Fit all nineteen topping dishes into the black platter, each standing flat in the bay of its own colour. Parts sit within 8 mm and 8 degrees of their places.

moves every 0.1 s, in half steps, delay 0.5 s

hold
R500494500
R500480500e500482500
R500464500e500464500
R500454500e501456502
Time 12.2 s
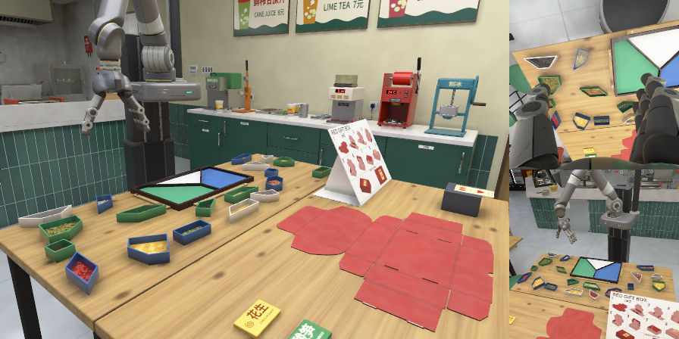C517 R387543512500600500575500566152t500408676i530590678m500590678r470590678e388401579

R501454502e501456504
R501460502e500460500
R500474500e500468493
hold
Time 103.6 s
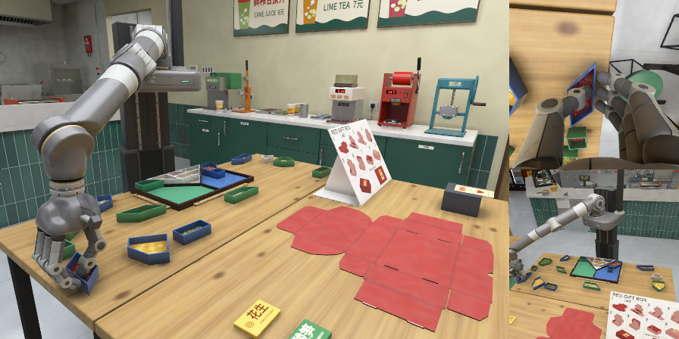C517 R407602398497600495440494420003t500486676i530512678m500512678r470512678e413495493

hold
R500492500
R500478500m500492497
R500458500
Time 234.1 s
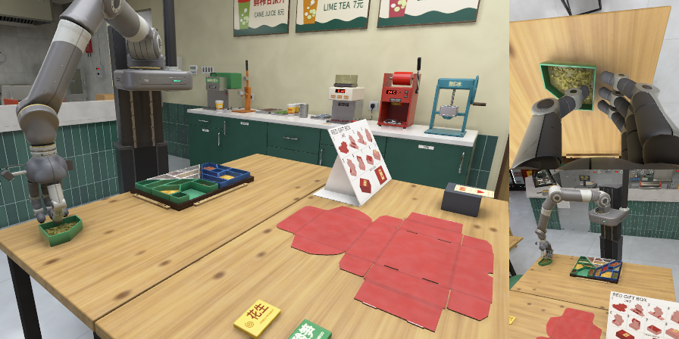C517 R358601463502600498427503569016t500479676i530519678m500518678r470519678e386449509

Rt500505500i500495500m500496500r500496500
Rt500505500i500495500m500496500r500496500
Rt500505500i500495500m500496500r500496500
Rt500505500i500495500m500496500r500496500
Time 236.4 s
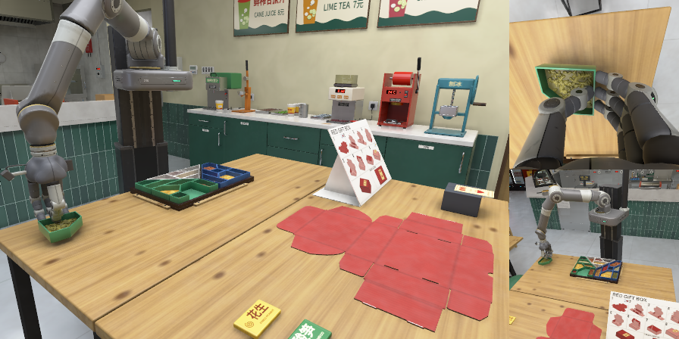C517 R358597463502600498427503569000t500489675i530509678m500510678r470510678e387445510

R566492545502434499500
R581496554502420499500
R588498557502414499500
R589500558502414499500
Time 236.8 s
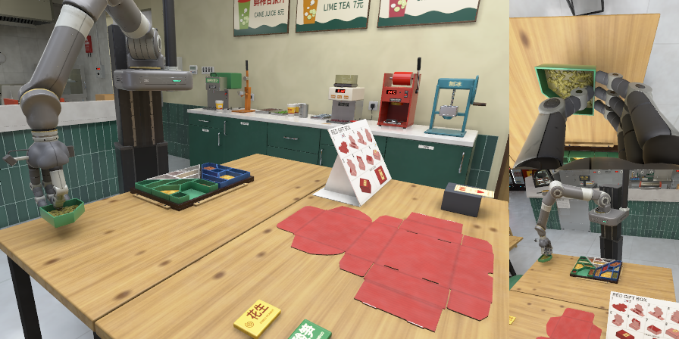C517 R362589466502600498419503559000t500489675i530509678m500510678r470510678e388437513

R588500557499416498500
R588500557500416497500
R588498557502414499500r500491496
R589500558502414499500
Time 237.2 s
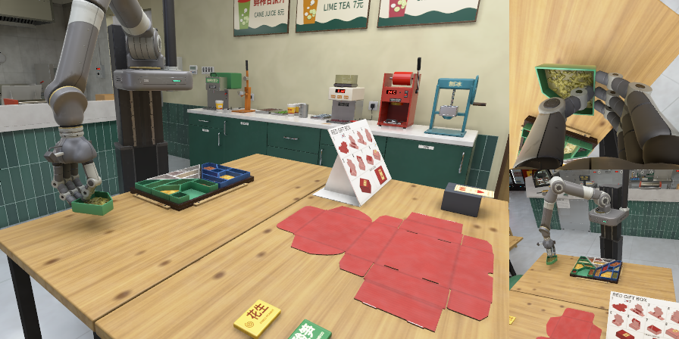C517 R379588477503600500400503505000t500489675i530509678m500510678r470510678e390429516

R589500558502416499500
R586498558502416499500
R586498558502416499500
R588500557500416500500
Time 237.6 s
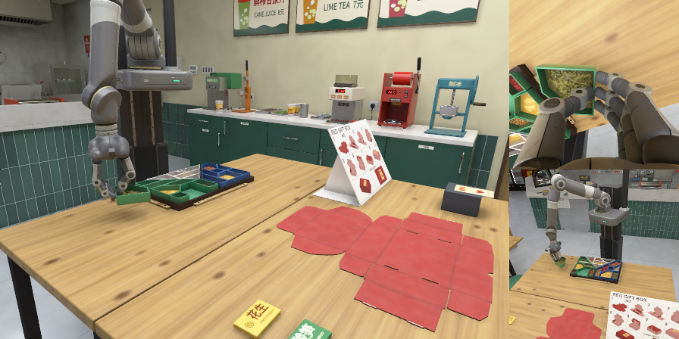C517 R398588489503600502418503443000t500489675i530509678m500510678r470510678e396425519

R589500558500416500500
R587500559503414500500
R586500558503414500500
R585502556500416500500
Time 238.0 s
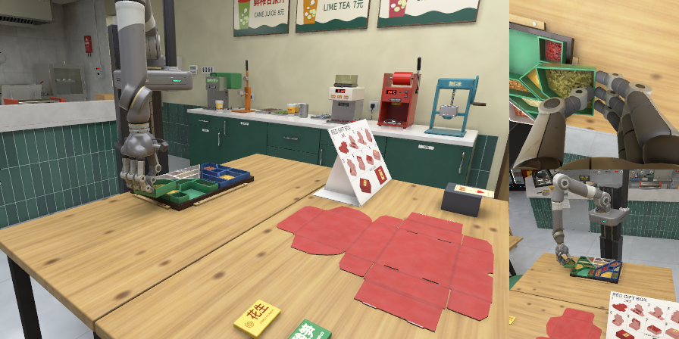C517 R417588502502600504470504405000t500489675i530509678m500510678r470510678e408423523

R578504551500426500500
R566506545500438500500
R547508532500454500500
R531510522500468500500
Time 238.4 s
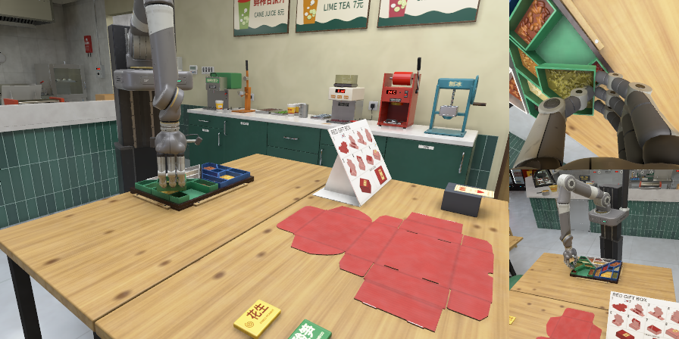C517 R434588513499600504527504404000t500489675i530509678m500510678r470510678e420423527

R516506511500484500500
hold
hold
hold
